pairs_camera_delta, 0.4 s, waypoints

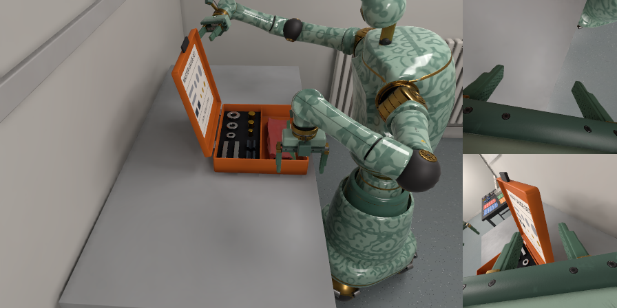R -103 -451 1408, -43 75 -50, -84 -13 53, 58. L 195 40 1032, 3 78 62, 100 2 -7, 109. Base. Camera 861, -2 -78 -62

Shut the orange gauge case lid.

R: position x=-10 y=+18 z=-13 grip=-8 | L: rotation rx=-0.1 ry=+0.0 rz=+0.0
